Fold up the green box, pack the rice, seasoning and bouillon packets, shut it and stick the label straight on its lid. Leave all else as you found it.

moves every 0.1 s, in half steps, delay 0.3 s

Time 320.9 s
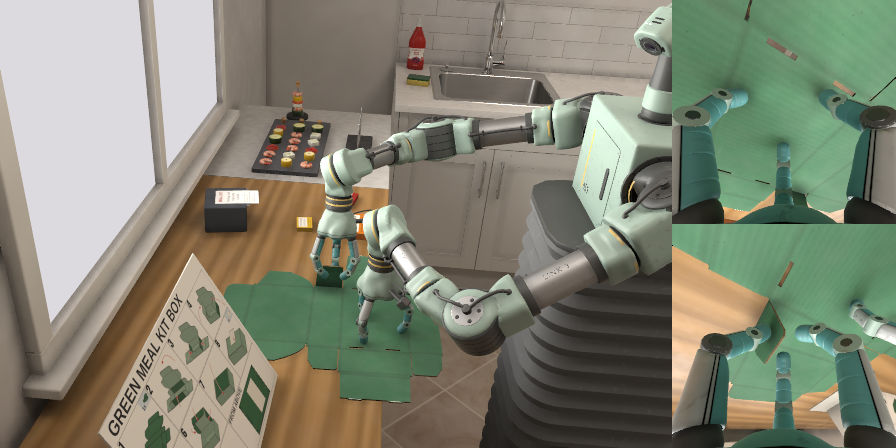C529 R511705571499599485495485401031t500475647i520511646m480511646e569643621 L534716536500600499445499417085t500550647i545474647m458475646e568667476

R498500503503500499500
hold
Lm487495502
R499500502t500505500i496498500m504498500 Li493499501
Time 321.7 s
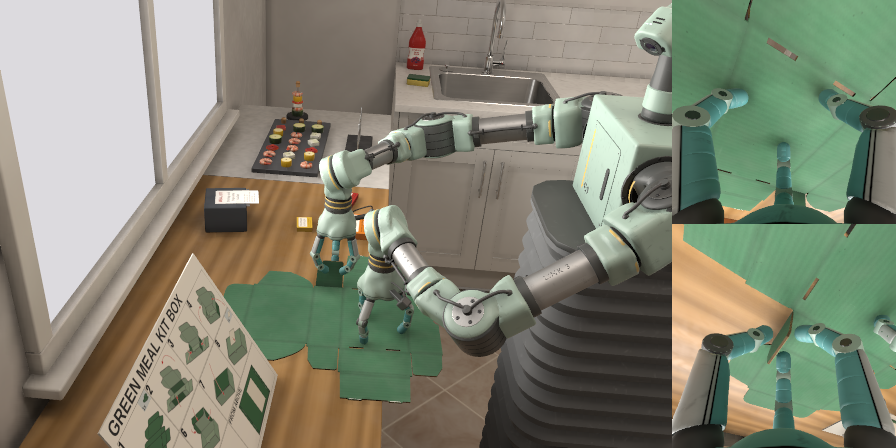C529 R511705577500600500495500400027t500479646i519510646m481510646e567639618 L534716536499600499445499417085t500550647i545474646m458475647e568667476

Rt500505500i496498500
Rt500505500i496498500m504498500
Rt500505500i496498500m504498500 Li492500501m485494501
Rt500505500i496498500m504498500
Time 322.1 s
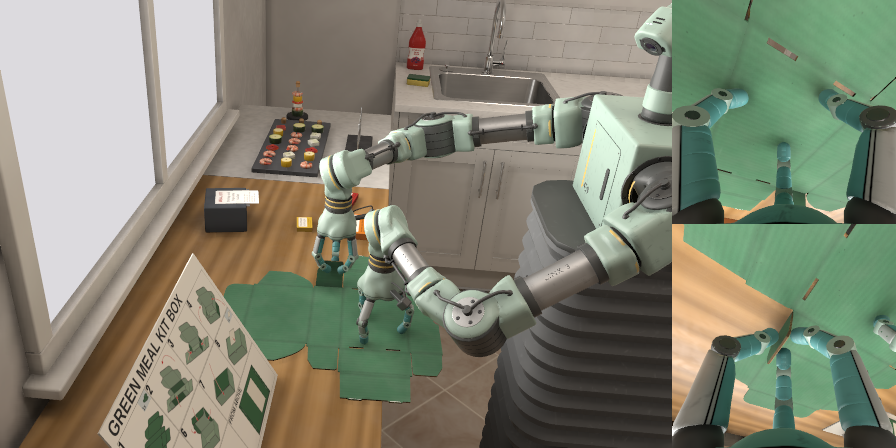C529 R512705577500600500495500400016t500485646i514508646m486508646e567639618 L534716536499600500445499417085t500550647i545474646m457475647e568667476

Rt500503500i496497500m504498500
R505500499t500499500i495497500m504497500 Li492500502
R519498495500502500500m505497500 Li492500502
R536498491500504500500i494496499m505497499 Lm485494502
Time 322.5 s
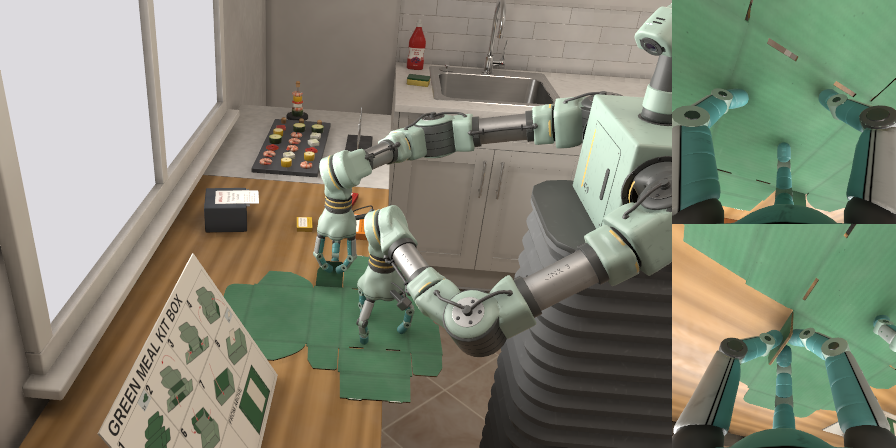C529 R512705577500600500495500400008t500490647i510507647m489507647e567639618 L534716536500600500445499417085t500550647i544475646m457475646e568667476

R545498487500506500500t500504498i497497498m503498498
R548502486500510500500t500514493i486491490m514492490 Li491500502
R545508482498520499500t500522487i477486480m524486480 Lm484494502
R541516482499528502500t500521487i475486479m526486479
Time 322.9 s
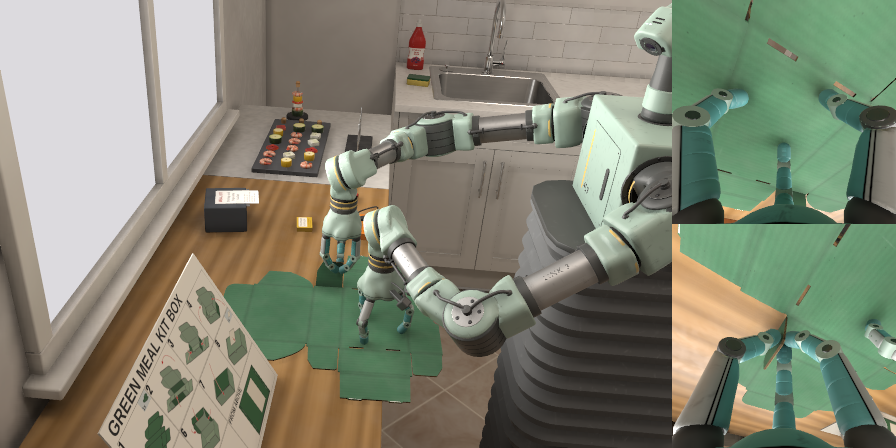C529 R515705575499600500493500400003t500487647i506504647m492504647e568639620 L534716536500600499445499417085t500550647i544475646m457475646e568667476

R536524482499532506500t500521486i473485476m527485477
R535530483498528511500t500502501i499500501m502500501e509512517 Lm484493501
R533536487499518513500m502500502e512518519
R527534493499508513500e512520516
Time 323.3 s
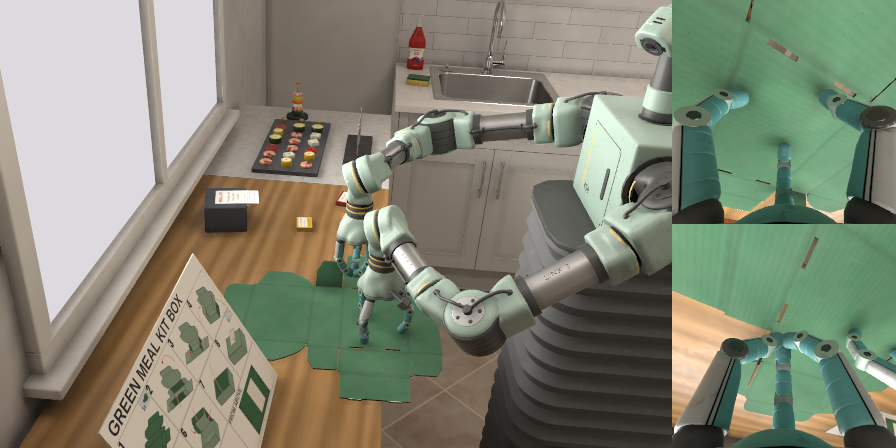C529 R523706572498600500481500402000t500493645i505502645m494502645e569640624 L534716536500600499445499417085t500550647i544475647m457475646e568667476

R515524497499502509500t500505498i492496496m507496496
Ri493496497m507496496
Ri493496496 Li492500501
Lm483492501
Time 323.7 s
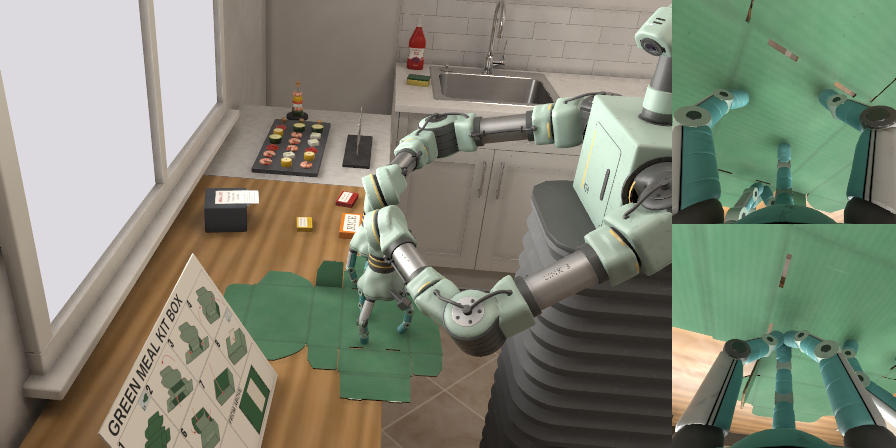C529 R529712570490600501471498404000t500492647i507504648m493504648e571643627 L534716536500600499445499417085t500550647i544475647m457475646e568667476

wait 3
R497502505m506497497
R496502507i494496497
hold
R496502502
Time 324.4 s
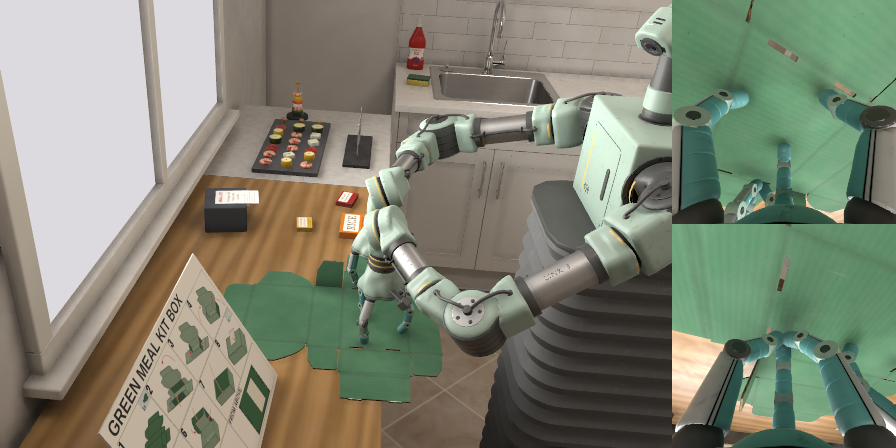C529 R529713570489599500471497404000t500492647i506503647m493503648e572644628 L534716536500600499445499417085t500550647i544475646m457475646e568667476

Rm505497496
hold
hold
R495494509500492493500t500503498i496497497m504498497 Lm482491501
R488488516499482486500t500496499i503502498m497502499
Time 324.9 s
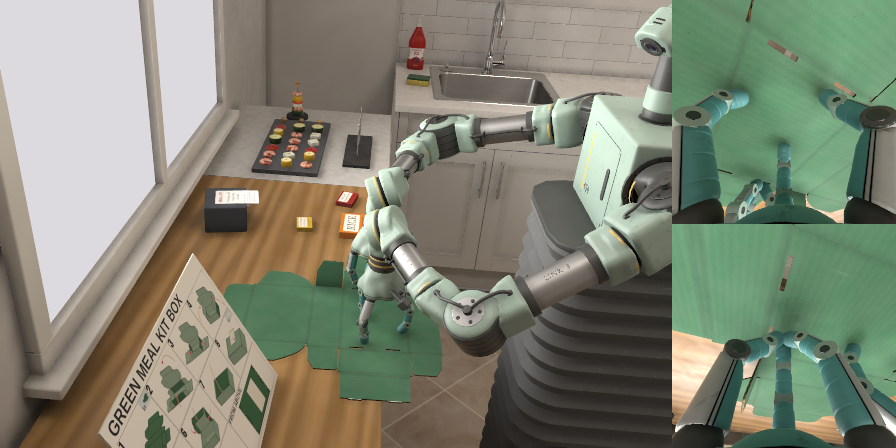C529 R529713570489599500471497404000t500492647i506503648m493503648e572644628 L534716536500600499445499417085t500550647i544475646m457475646e568667476

R483482520499474481500t500488499i512507499m489506500
R482482522499472478500t500485500i515508500m487508500
R483482520499472478500
R481482521500476479500t500495500i507504500
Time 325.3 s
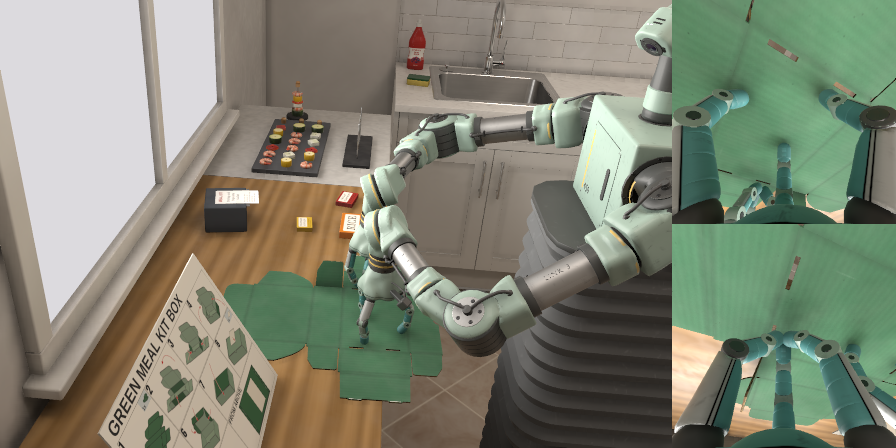C529 R528712572494600500477498403002t500490646i507504646m492504646e572643628 L534716535500600499445499417085t500550647i544474646m456475646e568667476

R469480521501482487500
R453478521i500501500
R442482517
R438492510
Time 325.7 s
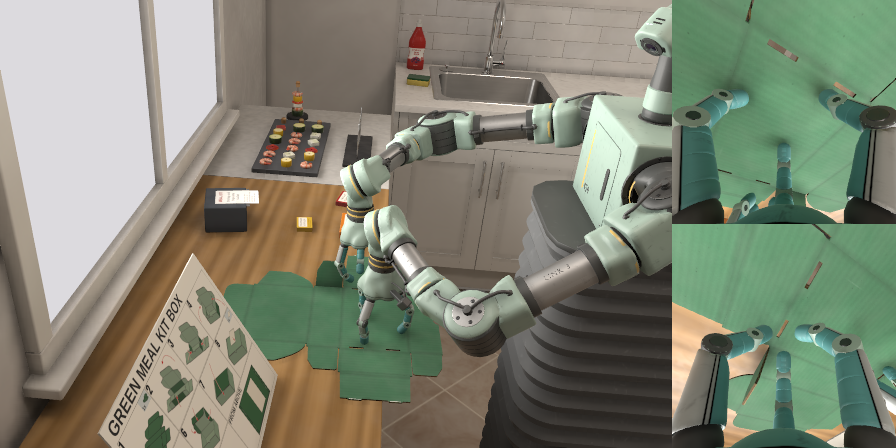C529 R526709575507600499493500400030t500477647i520511647m480511647e570641626 L534716535500600499445499417085t500550647i544474646m457475646e568667476

R440498504 Lm481491501
R444500504
R461500503 Li492501501
R479502504
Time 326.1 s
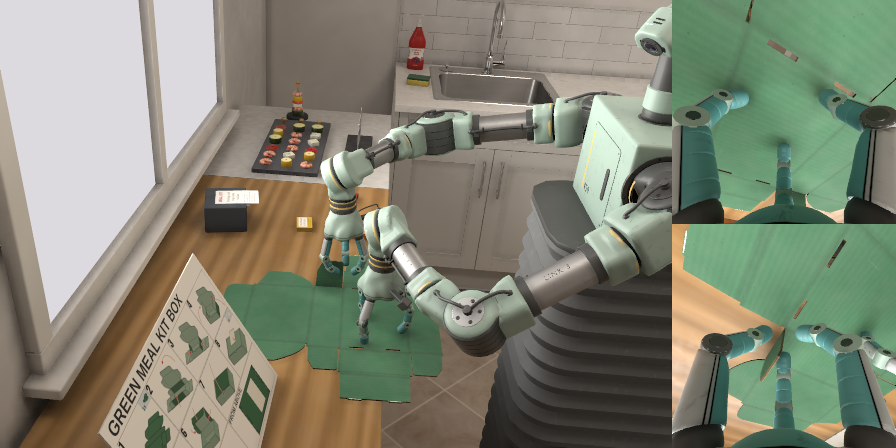C529 R516706577508600500495500400031t500477646i520512647m480511647e567638620 L534716535500600499445499417085t500550647i544474646m457475646e568667476

R492502502500500500500
hold
hold
R499500502
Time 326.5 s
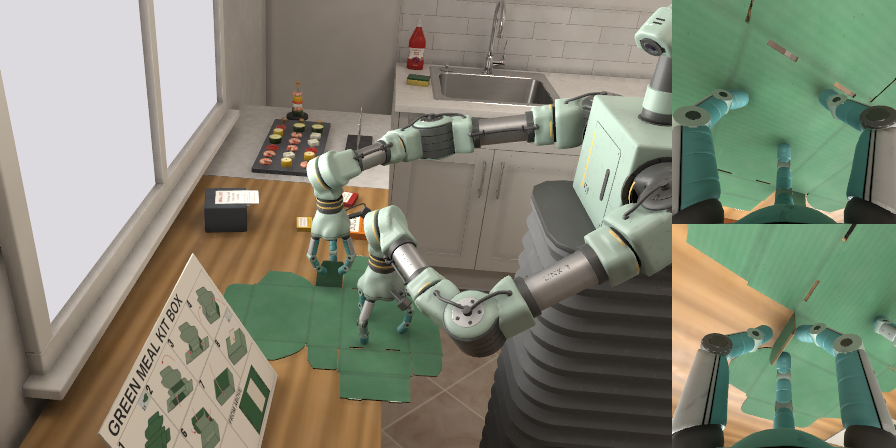C529 R510706577508600500495500400031t500477646i520512647m480511647e565638612 L534716535500600500445499417085t500550647i544474646m456475646e568667476

Rt500504500i496498500m504498500
Ri496497500
Rt500504500i495497500m504498500
Rt500504500i495497500m505498500
Rt500504500i495497500m504498500
Rt500504500i495497500m504497500
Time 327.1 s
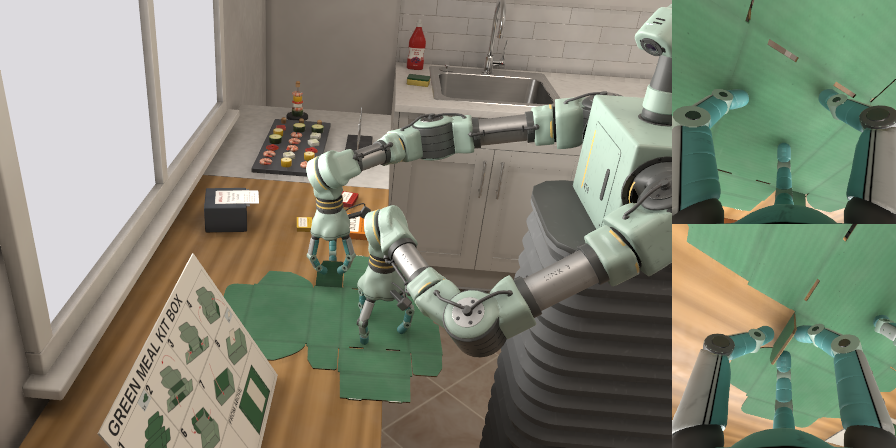C529 R510706577508600500495500400025t500480646i518510647m482510647e565638612 L534716535500600500445499417085t500550647i544474646m456475646e568667476

Rt500504500i495497500m505497500
Rt500504500i495497500 Li493502502
Rt500504501i495497500m505497500
Rt500504500i495497499m505497499 Lm480490501
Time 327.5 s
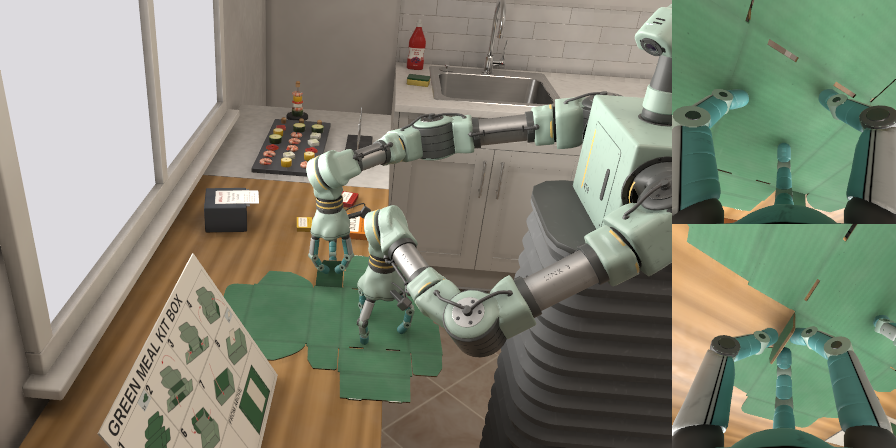C529 R510706577508600500495500400015t500484646i513507647m486508647e565638612 L534716535500600500445499417085t500550647i544474646m456475646e568667476

Rt500499500i499499499m505497500
Rt500499499m505497499
Rt500507497i493495496m506496496 L504544498m480490500
Rt500517492i481489488m516490488
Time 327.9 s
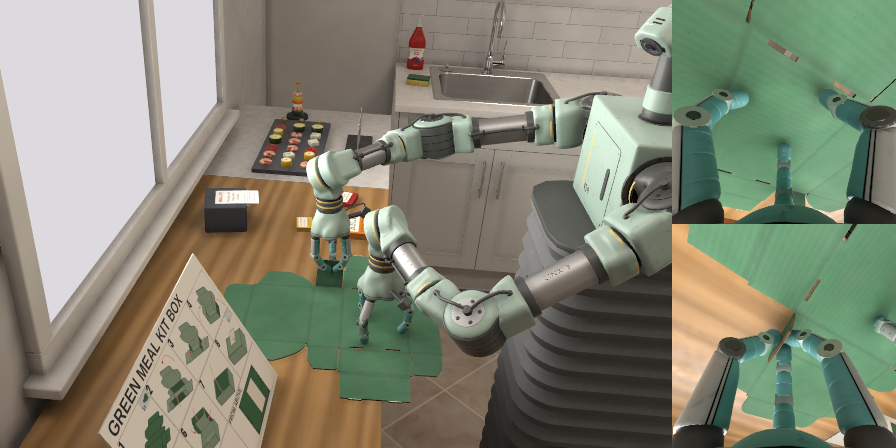C529 R510706578508600500495500400005t500488647i508505648m491505647e565638612 L534716535500600499445499417085t500550647i544474647m456475646e568667476

Rt500525486i472484478m525485478
Rt500525484i471483475m527484476 Li493502501
hold
hold
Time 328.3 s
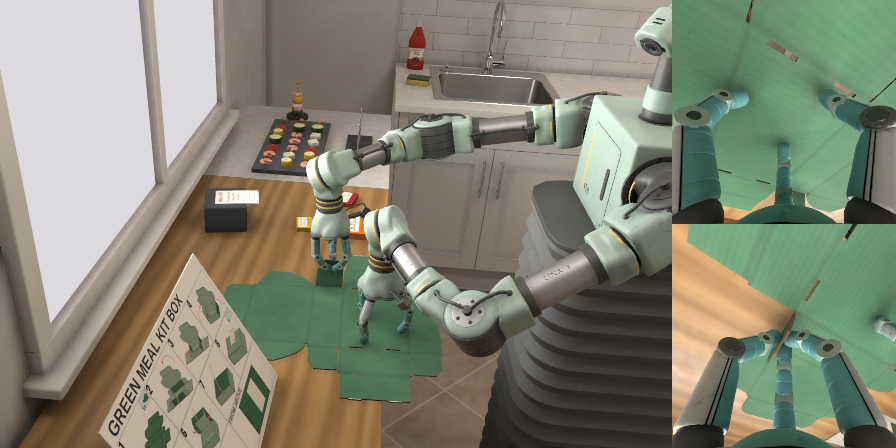C529 R510706577508600500495500400001t500489647i506504646m494504646e565638612 L534716535500600500445499416085t500550647i544474647m457475647e568667476

Rt500523485
hold
hold
R505498503
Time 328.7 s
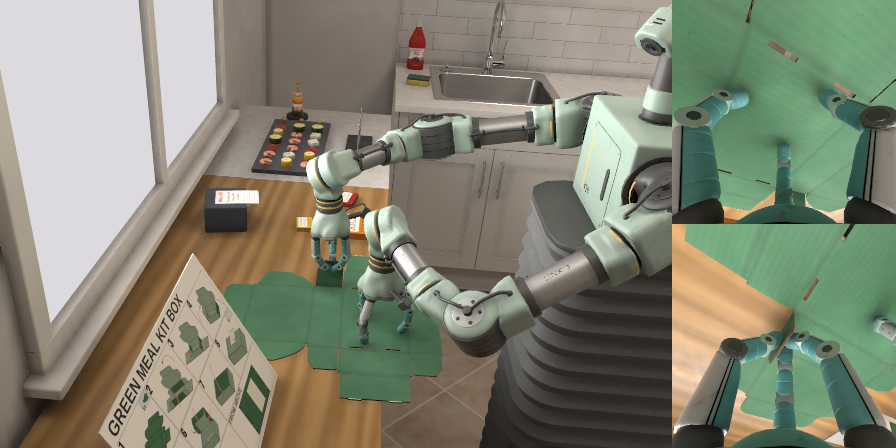C529 R510706577508600499495500400000t500491646i505505646m495505646e565638612 L534716535500600500445499416085t500550647i543474647m456475647e568667476

R514494499501500503500 Li494503501m480491500
R523492497501502505500
R526494495500502507500
R529496494500504507500
R530498492501504505500
R531500490501504505500 Lm479490500
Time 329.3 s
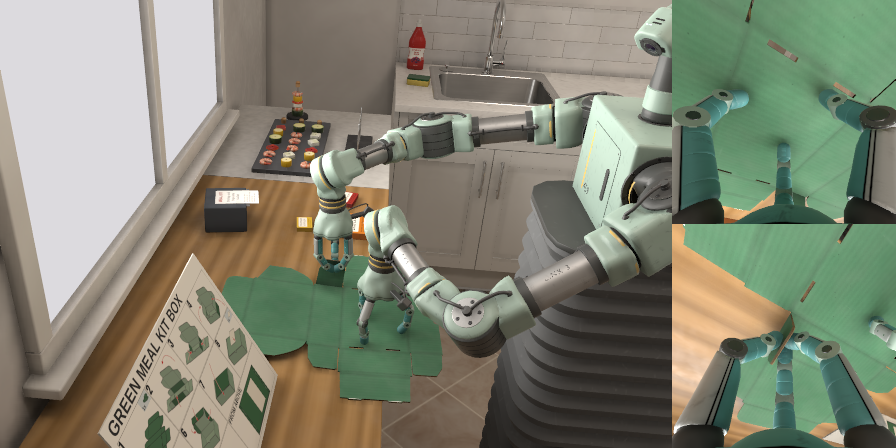C529 R512705577507600500495500400000t500491646i504504646m494504646e566638615 L534716535500600500445500416085t500550647i544474646m457475646e568667476

R532502489500504504500
hold
R516504496 Lm478490500
hold
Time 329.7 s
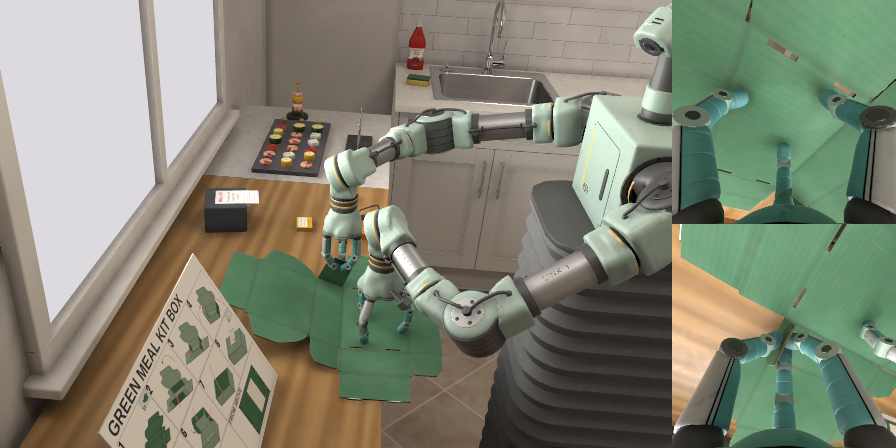C529 R516704575501600500493501400000t500491646i504504646m494504646e568638621 L534716536500600500445500417085t500550647i544474646m457475646e568667476

hold
hold
R516508493499510497500
R526512487498522499500 Li493503502m478490499
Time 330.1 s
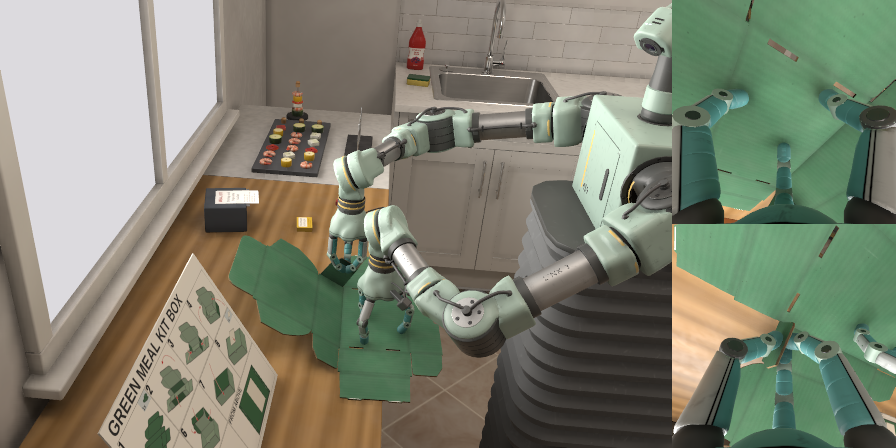C529 R518704574499600500491500400000t500491646i504504646m494504646e568638623 L534716536500600500445499416085t500550647i544475646m457475646e568667476

R535518483499528502500
R536522486498528503500
R537528489499524506500
R536532491499518506500 Lm478490500
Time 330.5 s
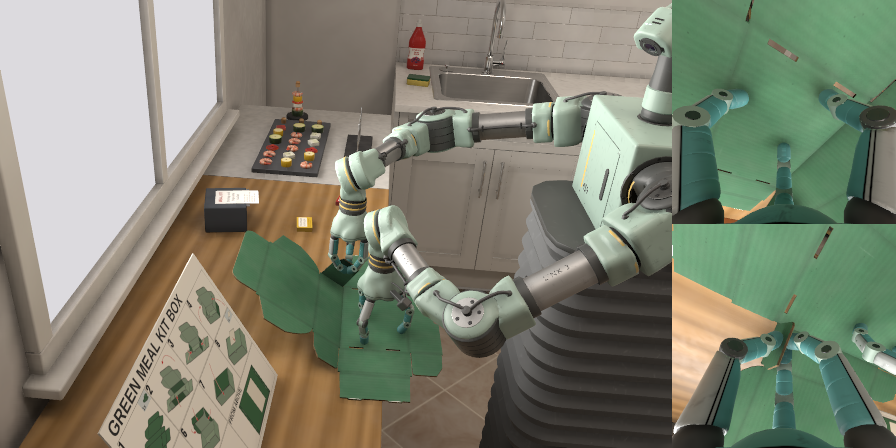C529 R520704573499600500487500401000t500491646i504504646m494504646e568638623 L534716535500600500445500416085t500550647i544475646m457475646e568667476

R535536492498510508500
R529538494498504508500
R521530496499500506500
Li495503502
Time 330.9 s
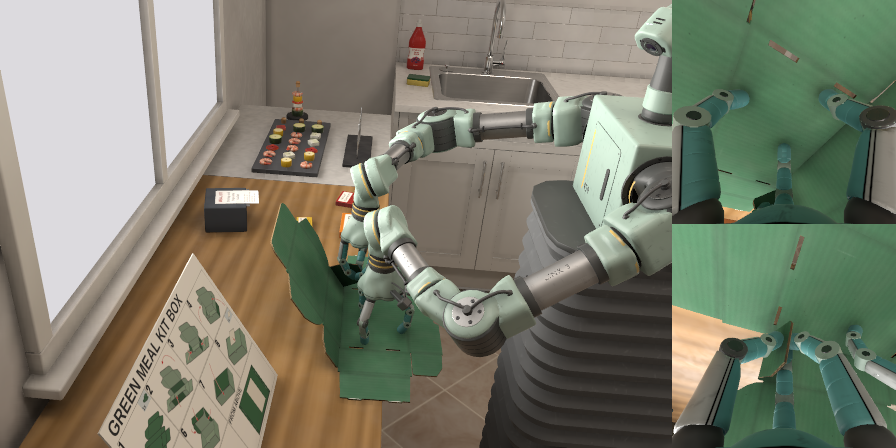C529 R525707571494600501472499404000t500492645i504504646m495504646e570639626 L534716535500600499445499416085t500550647i543475646m456475646e568667476

hold
hold
hold
R502520501t500519489i477484481m523486482 Lm479490500
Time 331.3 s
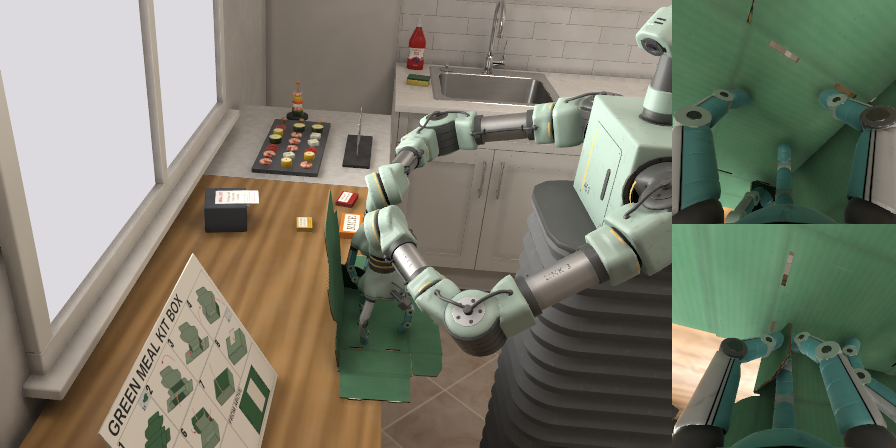C529 R528711570488599501471497404000t500492645i504505646m494504646e571642628 L534716535500600499445499416085t500550647i543475646m456475646e568667476

R502532501t500516491i480486484m520488485
R499542502t500515492i482487486m518489487
R496544502t500513493i484488487m516490488 Li496503502
R494546503t500512494i485489489m515491489
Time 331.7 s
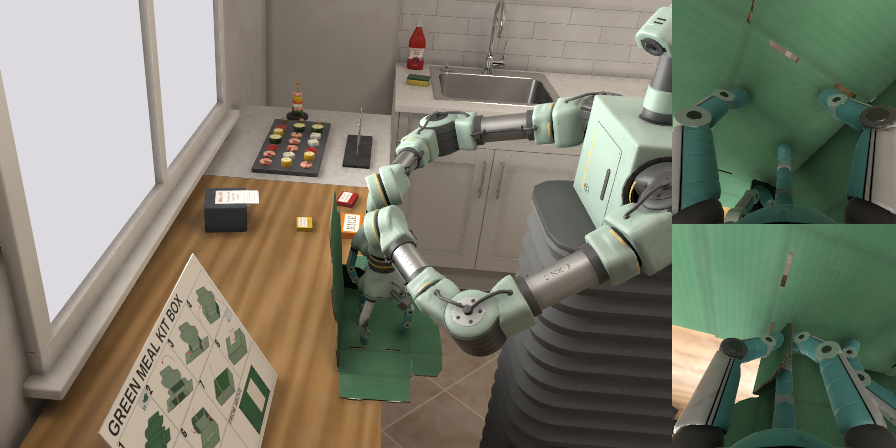C529 R528712570488599501471497404000t500491645i504505646m494504646e572642628 L534716535500600499445499416085t500550647i543475647m456475646e568667476

R494554503500500496500i486489490m515491490 Lm481489500
R493546505499500486500t500511495i487490491m514492491 Li498502501
R494538503500500477500
R494538503500500477500t500510495i488490491 Li499501501m482488500
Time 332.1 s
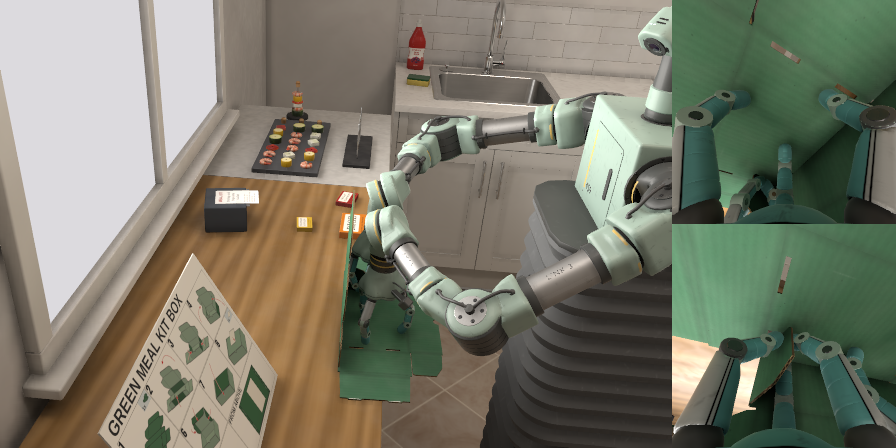C529 R529716570488599501471497404000t500491646i504505645m493504646e572645628 L535716535500600499445499416084t500550647i542475647m455475646e568667476

R494538503499500481500 Lm483488500
Ri488490492m513492491 Li500501502
Li501501502m484488500
hold
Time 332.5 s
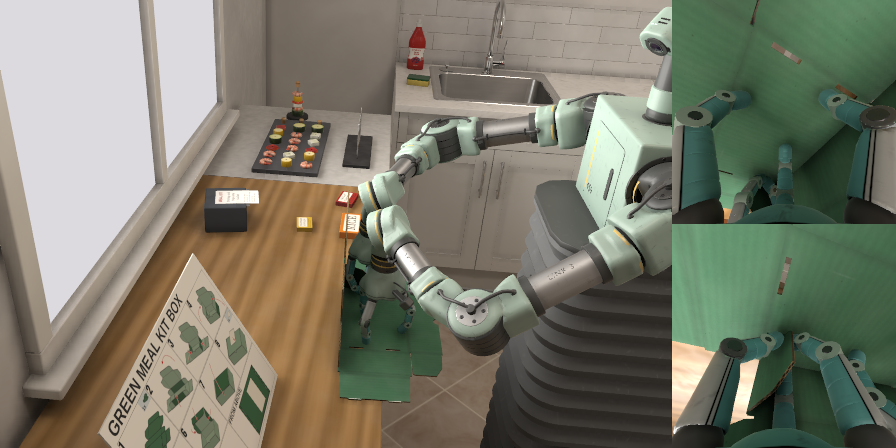C529 R529716570495600500471498404000t500491645i503505645m493504646e571645625 L535716535499600499446499416084t500550647i541476646m454475646e568667476

hold
Rt500516491i481487485m520489485 L500502500494500499500t500508500i510496502m476484498
Rt500522486i475483477m527485477 L501464494497498501500t500517500i520491502m468479495
Ri474482477 L502446469500494500500t500524500i531485499m463476490
Rt500522487 L501440436502486501500t500524500i526485497m486492497
